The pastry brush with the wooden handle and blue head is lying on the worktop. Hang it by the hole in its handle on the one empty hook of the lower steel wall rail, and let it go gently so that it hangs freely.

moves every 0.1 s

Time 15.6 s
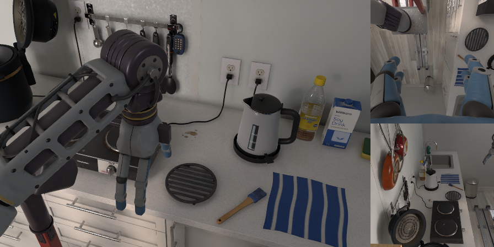C539 R481624362500600500528500596126t518426647i518574647m482574647r482426647e419606305

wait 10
B501500503
B504500513
B508500526
B512500539
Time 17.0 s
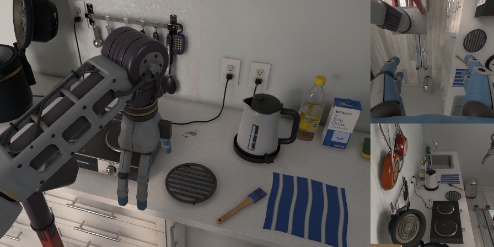C539 R481624366500600500525500597126t518426647i518574647m482574647r482426647e421606307

B516499551
B519498561
B522498570
B524497576
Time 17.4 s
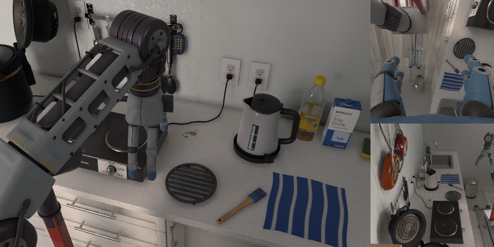C539 R481624385500600500508500600126t518426647i518574647m482574647r482426647e432606317

B525495580
B525493581
B524492580
B523491576
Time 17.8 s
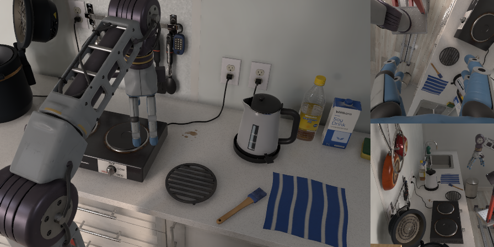C539 R475624409500600500485500599126t518426647i518574647m482574647r482426647e443606331

B521490571
B518490564
B514491555
B511493543
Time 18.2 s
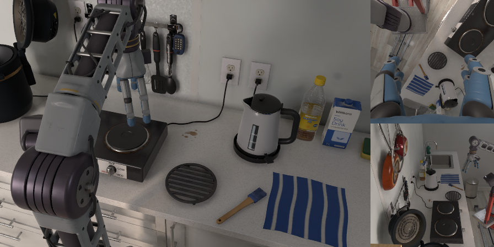C539 R466624425500600500467500594126t518426647i518574647m482574647r482426647e449606342

B508495531
B504497518
hold
hold
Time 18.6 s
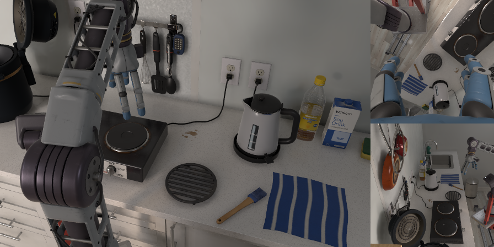C539 R462624429500600500461500592126t518426647i518574647m482574647r482426647e450606346

hold
hold
R508509498500505500500t500501500i500499500m500499500r500501500
R517518497500511500500t500505500i500495500m500495500r500505500
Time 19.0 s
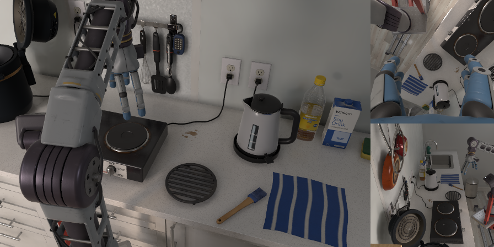C539 R463625429500600500464500593126t518426647i518574647m482574647r482426647e450606346

R525526495500516500500t500508500i500492500m500492500r500508500
R528530495500519500500t500510500i500490500m500490500r500510500
R533535494500522500500t500510500i500490500m500490500r500510500
R535538494500524499500t500508500i500489500m500489500r500511500
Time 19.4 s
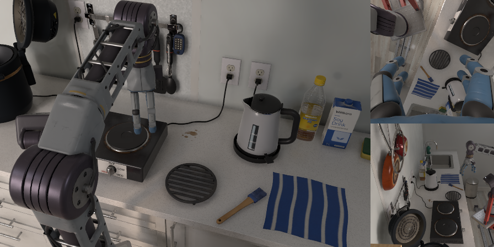C539 R475637427499600500489500599109t518437647i518562647m482562647r482438647e447607342

R537539493500526499500t500506500i500489500m500489500r500511500
R537540493500527499500t500505500i500489500m500489500r500511500
R537540493500528499500t500506500i500489500m500489500r500511500
R536541494500529499500t500507500i500489497m500489497r500511497
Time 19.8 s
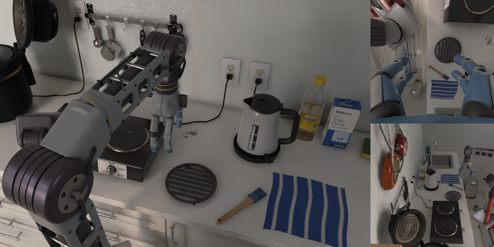C539 R490654424499600500527500596088t518445647i518550647m482550647r482450647e445607342

R535541494500530499500t500508499i500489492m500489492r500511492
R535541494500532499500t500508499i500489488m500489488r500511488
R535541493500533499500t500508496i500490486m500490486r500510486
R535541494500534499500t500509493i500490490m500490490r500510490
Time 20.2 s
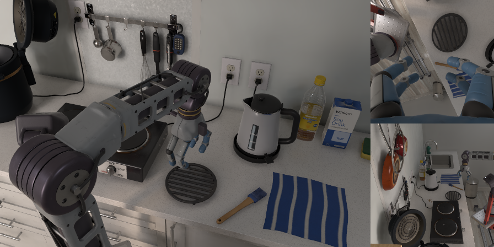C539 R505671421500600500567500574063t518455646i518535636m482535636r482465636e446607347

R535542494500536500500t500509490i500490495m500490495r500510495
R534542494500538499500t500510488i500490499m500490499r500510499
R533542494500541499500t500510491i500495500m500495500r500505500
R532541495500543499500t500509495i500495500m500495500r500505500
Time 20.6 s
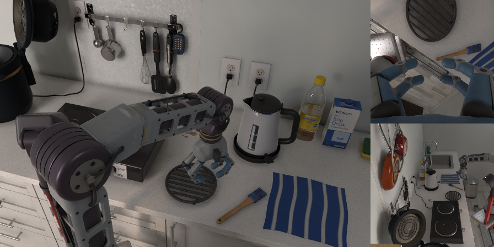C539 R519688419500600500596501529040t518468633i518524631m482524631r482476631e452606354

R530540495500544499500t500507498
R526538495500544499500t500506499i500498500m500498500r500502500
R522535496500544499500t500505500
R519532497500543499500t500505499i500498499m500498499r500502499
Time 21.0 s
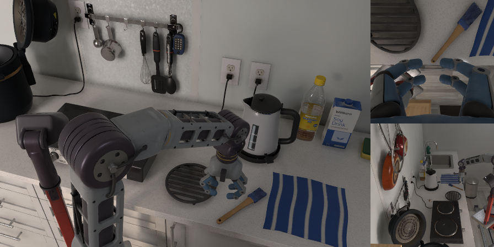C539 R530705417500600500594500467029t518476631i518522631m482522631r482478631e462607361

R514526498500540499500t500506498i500494497m500494497r500506497
R511521498500535499500t500501500i500501500m500501500r500499500
R507518498500527500500i500502501m500502501r500498501
R506516499500520500500
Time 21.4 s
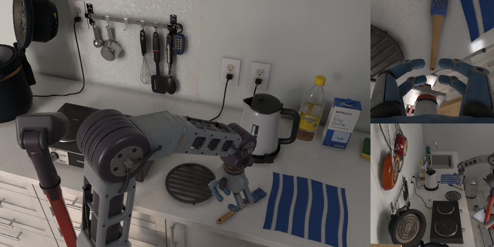C539 R535714416500600500567500426025t518479630i518520630m482520630r482480630e468608365

R503514500500511499500
R502513500
R501508500
hold
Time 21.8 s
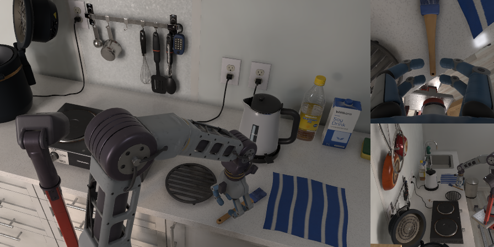C539 R536719416500600500559499419027t518479631i518522631m482522631r482478631e470609367

hold
R505508503
R509517506
R510523506
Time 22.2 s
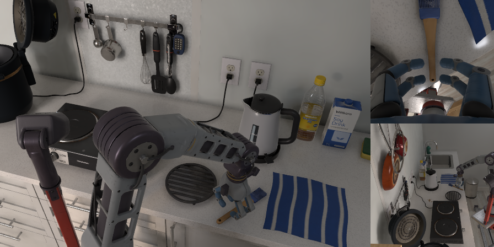C539 R539724417500600499559499419027t518479631i518522631m482522631r482478631e473610369

R507521504
R504519503
R501516501
R500512500
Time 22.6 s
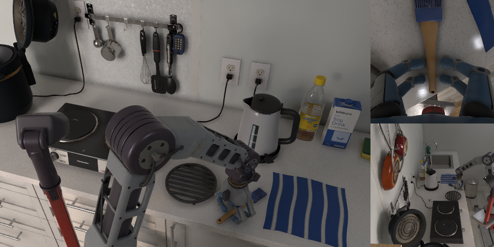C539 R540731418500600499559499419027t518479631i518522631m482522631r482478631e478612373

R500509500
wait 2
R500504500t500502501i500499501m500499501r500501501
R500502500t500505501i500496501m500496501r500504501
hold
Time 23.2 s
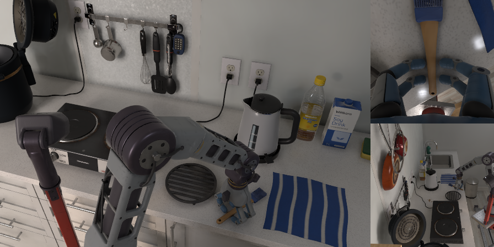C539 R540732418501600500559499420022t518482630i518520630m482520630r482480630e479612373

Ri500495500m500495500r500504500
Rt500502500i500495500m500495500r500505500
Rt500502500i500495500m500495500
Ri500495500m500496500r500504500
Rt500498500i500495500m500501500r500499500
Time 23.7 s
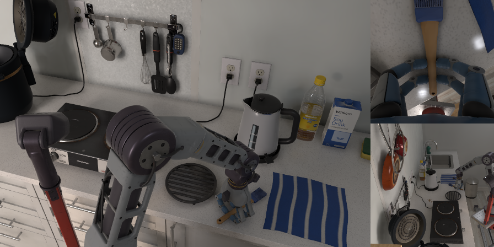C539 R540732418501600500559499419014t518484630i518514630m482515630r482484630e479612373

Rt500499500i500499500m500499500r500501500
Rt500502499i500496498m500496498r500505498
Rt500505498i500494497m500492497r500508497
Rr500508497
Ri500494497m500493497
R500501500
R500500500i500494497
R500498500
R500494500
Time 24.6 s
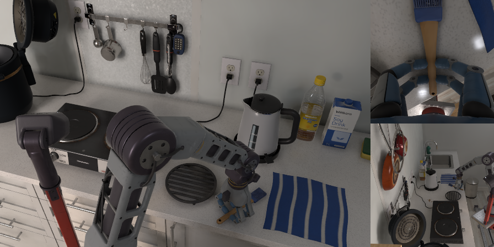C539 R540731418500600499559499419012t518485630i518513630m482514630r482486630e479612373

R500489500
R500485500
R500481500
R500479500
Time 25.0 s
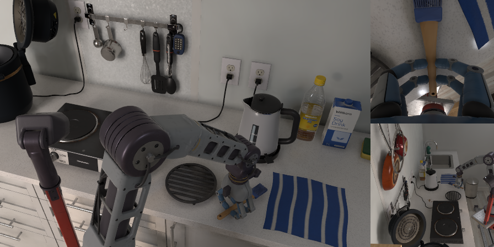C539 R540725418500600500559499420012t518485630i518513630m482514630r482486630e476611371

R500486500
hold
R500500500
hold
B500500501
B500500511
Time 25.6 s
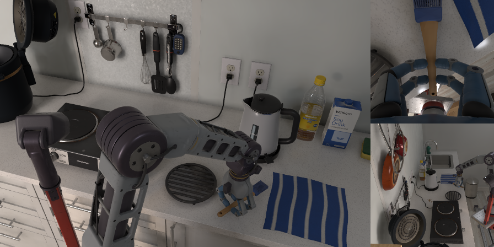C539 R540722418500600500559499420012t518485630i518513630m482514630r482486630e474610370

B500500528
B500500544
B500500550
B500500544
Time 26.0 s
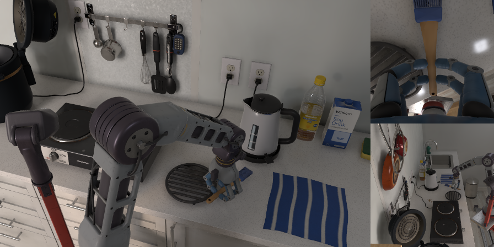C539 R529722435500600499567499426012t518485630i518513630m482514630r482486630e469610380

B500500528
hold
hold
hold
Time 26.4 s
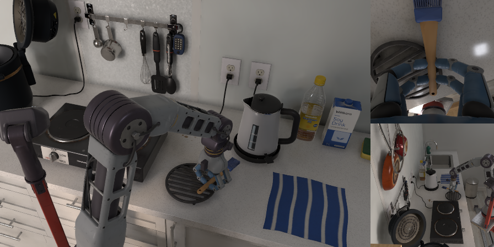C539 R524722442501600499571499430012t518485630i518513630m482514630r482486630e466610384

hold
hold
R498487499
R496474498500499500500
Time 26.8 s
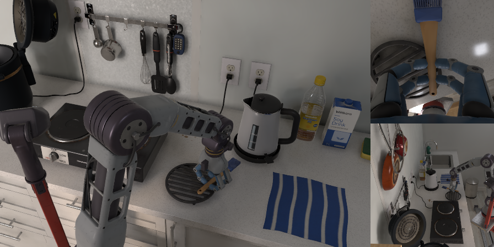C539 R523721442500600499571499430012t518485630i518513630m482514630r482486630e465610383

R492464499502496499500
R490464501503490499500
R486464502505480498500
R484467504507472496500
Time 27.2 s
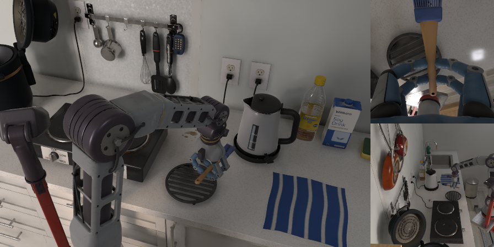C539 R519706442502600504581501441012t518485630i518513630m482514630r482486630e457608376

R481467506509468494500
R479468508509467494500
R477469511509467492500r500508496
R476470513508467491500
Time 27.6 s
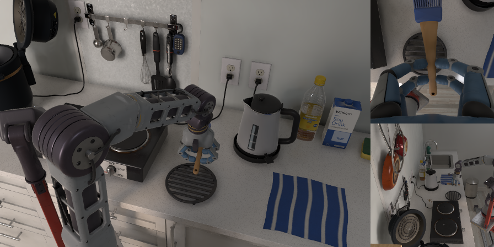C539 R511693446507598518599496483012t518485630i518513630m482514630r482486630e446606365

R474471515508467490500
R472472518507468489500
R470472520507468487500
R469473523507468486500
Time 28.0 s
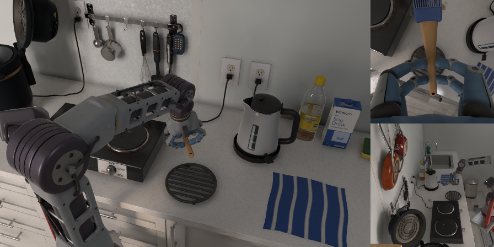C539 R500681453511594532594479528012t518485630i518513630m482514630r482486630e440607355

R468475525507469486500
R468477528506470485500
R467478531506470483500
R466480533506470482500
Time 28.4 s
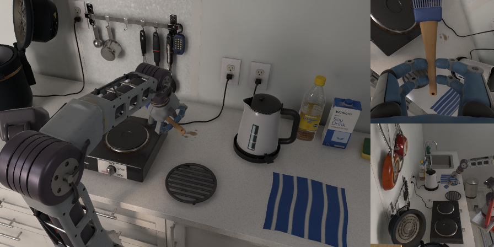C539 R486671465515588545566457561012t518485630i518513630m482514630r482486630e439607350

R465482535505471481500
R465483537505472481500
R466485539505473480500
R467486540505474479500
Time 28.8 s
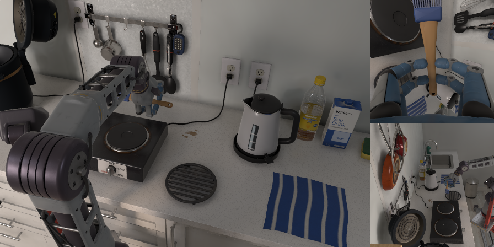C539 R472663481518580557523440577012t518485630i518513630m482514630r482486630e443607351

R467488541504475478500
R468490542504476478500
R469491544504476477500
R470492545503477476500
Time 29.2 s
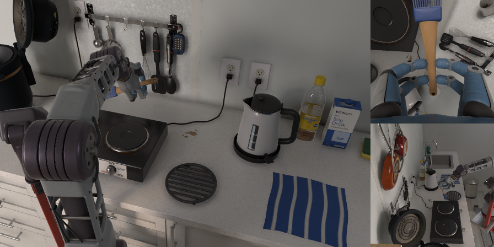C539 R459659499521571568476437574012t518485630i518513630m482514630r482486630e445606361

R471494546503479476500
R473496546503480475500
R474497547503480474500
R475498548503480474500
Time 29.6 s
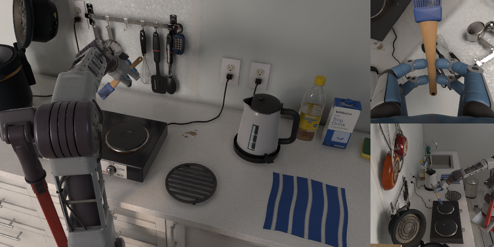C539 R448656518524560576435452559012t518485630i518513630m482514630r482486630e444607376

R478500549503481473500
R480501550503482471500
R481502551503483470500
R484502551502485471500
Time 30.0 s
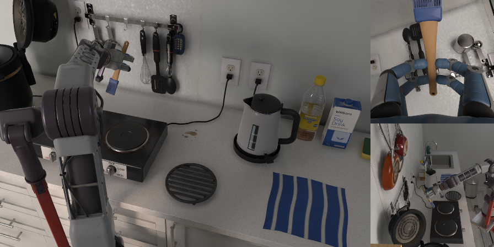C539 R440656539525548584409483537012t518485630i518513630m482514630r482486630e440611394

R487503550502490480500
R491503548501496491500
R495503542501499498500
R498502535
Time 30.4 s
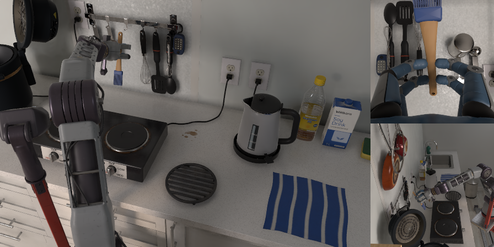C539 R435658559526543586404500529012t518485630i518513630m482514630r482486630e437618412

R500502526
R500501518
R500500509
R500500503
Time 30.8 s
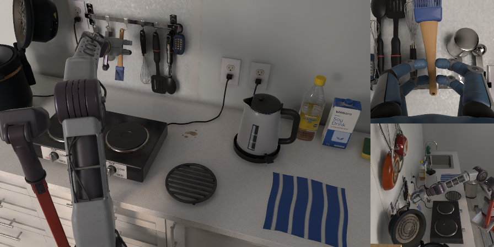C539 R435658567526543587404500529012t518485630i518513630m482514630r482486630e436623419

hold
hold
R500498506497500501500
R499498511493501502500
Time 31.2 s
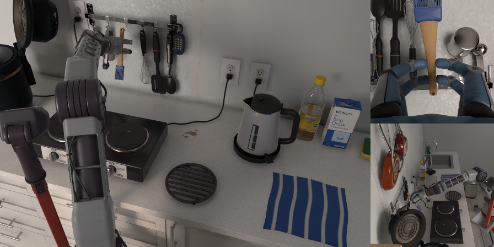C539 R436658568526545585404500529012t518485630i518513630m482514630r482486630e436623420

R499499513491501502500
R498500510492500502500
R500501508493500502500
R500501507494500502500
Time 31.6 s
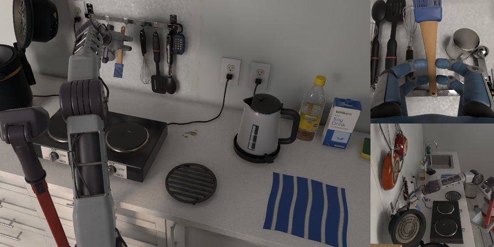C539 R435659572525555580404500530012t518485630i518513630m482514630r482486630e435628428

R500502507
R501502506
R501502504499500500500
R501501502
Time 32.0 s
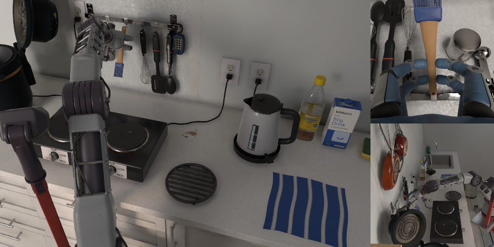C539 R435659574524558578404500529012t518485630i518513630m482514630r482486630e435631431

hold
R500501501
hold
hold
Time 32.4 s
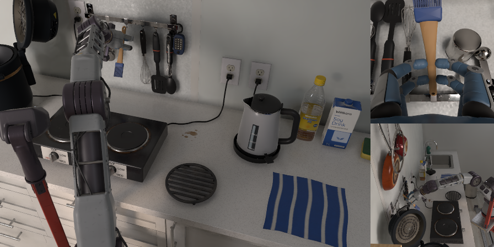C539 R435660574524558578404500529012t518485630i518513630m482514630r482486630e435632432

R500502501
R500505502
R501506503
R501504504
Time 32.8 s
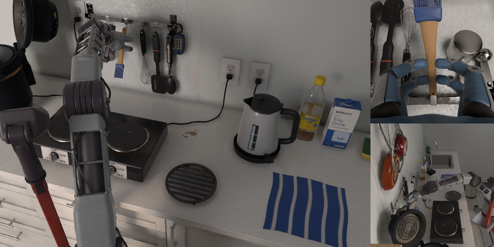C539 R435661575524558578404500529012t518485630i518513630m482514630r482486630e435632433

R501503504501500500500
R501503504503500499500
R502503504506500498500
R502504505508500497500
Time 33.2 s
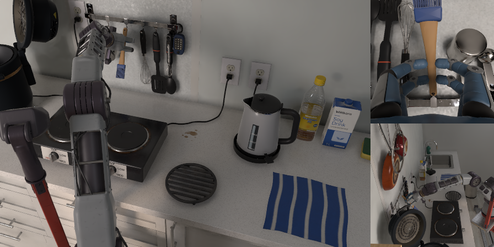C539 R436663577525553581404500530012t518485630i518513630m482514630r482486630e435633433

R501504505510499497500
R501504505511499497500
R502504505510500497500
R501504505509500498500
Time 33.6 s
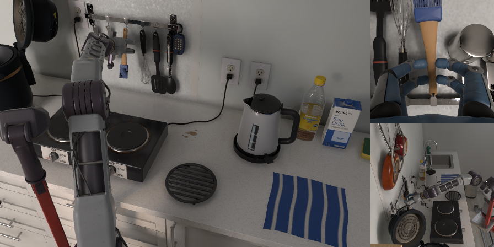C539 R437664580527539588404500529012t518485630i518513630m482514630r482486630e435631431

R501503505509500498500
R501503505509500497500
R501503505509500497500i500495498
R501503506509500497500
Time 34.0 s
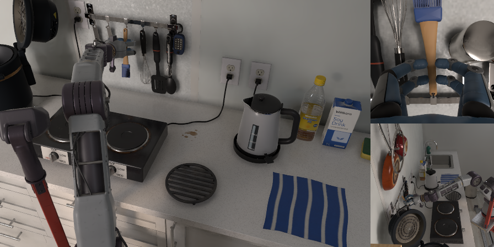C539 R437664582528526592404500529012t518485630i518513630m482514630r482486630e435632431

R502503506509500497500
R502503506510500497500
R502502506509500498500r500508496
R502502506508500498500
